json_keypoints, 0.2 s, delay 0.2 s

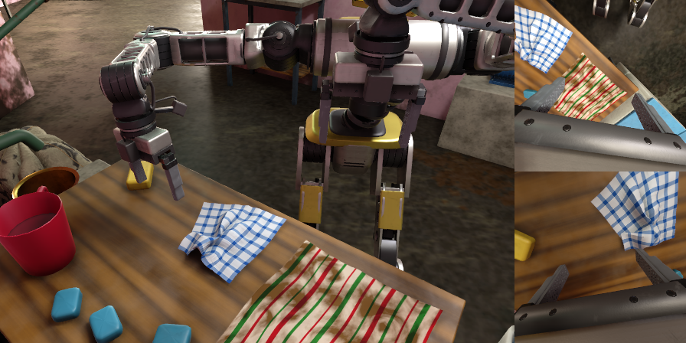R 367 -436 109, 5 12 -99, 51 85 13, 110. L 398 -67 261, 0 0 -100, 0 100 0, 110. Camera 888 -162 547, -79 -12 -60, -13 99 -2
{"right": {"points": [361.5, -450.3, 228.1, 334.3, -490.9, 100.7, 400.6, -380.4, 117.5]}, "left": {"points": [398.2, -66.7, 381.3, 398.2, -1.8, 261.2, 398.4, -131.8, 261.3]}}

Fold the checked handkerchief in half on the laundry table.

{"right": {"points": [393.9, -414.1, 213.0, 366.6, -460.3, 87.5, 433.9, -349.7, 99.5]}, "left": {"points": [398.2, -66.6, 381.1, 398.1, -1.7, 261.1, 398.4, -131.7, 261.2]}}
